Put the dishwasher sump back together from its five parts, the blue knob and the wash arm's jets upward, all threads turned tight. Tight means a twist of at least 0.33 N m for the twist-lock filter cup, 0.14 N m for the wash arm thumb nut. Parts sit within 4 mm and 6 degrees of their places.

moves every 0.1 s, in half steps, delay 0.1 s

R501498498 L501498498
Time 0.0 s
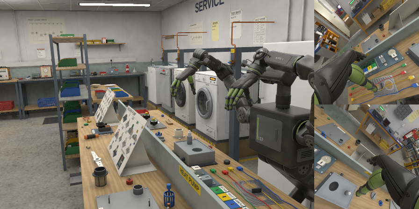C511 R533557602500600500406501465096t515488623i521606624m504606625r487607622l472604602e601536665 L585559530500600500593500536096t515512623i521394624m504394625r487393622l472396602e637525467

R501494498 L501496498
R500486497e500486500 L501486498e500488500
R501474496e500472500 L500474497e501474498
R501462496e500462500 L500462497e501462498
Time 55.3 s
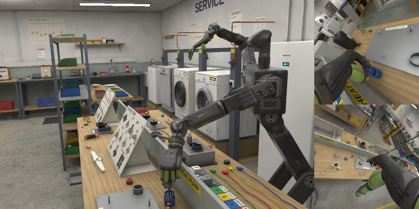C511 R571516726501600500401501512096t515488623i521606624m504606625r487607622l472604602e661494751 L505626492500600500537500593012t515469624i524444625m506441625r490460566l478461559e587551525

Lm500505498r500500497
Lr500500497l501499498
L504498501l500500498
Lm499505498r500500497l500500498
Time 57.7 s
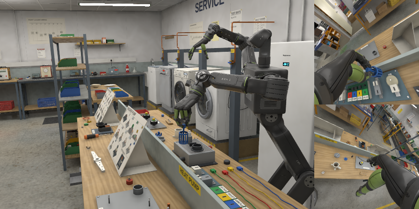C511 R571516726501600500401501512096t515488623i521606624m504606625r487607622l472604602e661494751 L527579543499600499590501544010t516468624i523444625m506442625r490457556l478458551e613539510

L550500622503528497500
L550498625501528498500e473474514
L548498623501528498500
L548502621503528500500
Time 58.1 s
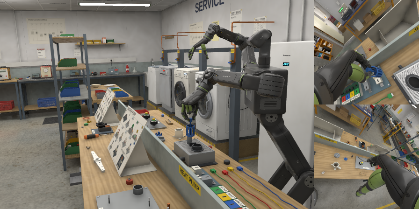C511 R571516726501600500401501512096t515488623i521606624m504606625r487607622l472604602e661494751 L538579568500600499597500525010t516468624i523444625m506442625r490457556l478458551e609536512

L549510619503530500500
L544534604501532498500
L534568581501534498500e457500527
L523582550501530498500
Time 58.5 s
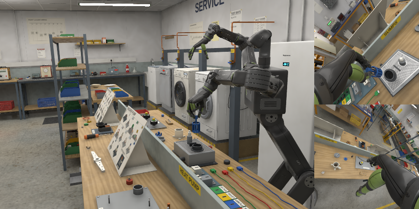C511 R571516726501600500401501512096t515488623i521606624m504606625r487607622l472604602e661494751 L548585592500600499600500502010t516468624i523444625m506442625r490457556l478458551e599531518

L513572521503522500500
L506548505502514501500
L504520498
Lt499492498i500503499m500505498
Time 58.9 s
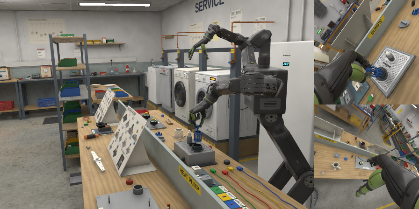C511 R571516726501600500401501512096t515488623i521606624m504606625r487607622l472604602e661494751 L550598597500600500599500487010t516468624i523444625m506442625r490457556l478458551e595535520

hold
hold
Lt500492498
hold
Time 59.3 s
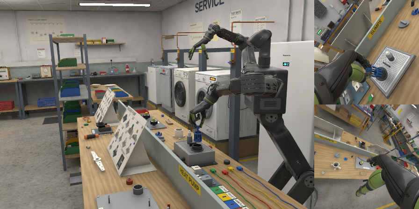C511 R571516726501600500401501512096t515488623i521606624m504606625r487607622l472604602e661494751 L550598597500600500599500487010t515468624i524444625m507442625r490457556l478458551e595536520

L500500497
hold
L501498498
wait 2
L500512503496500502500
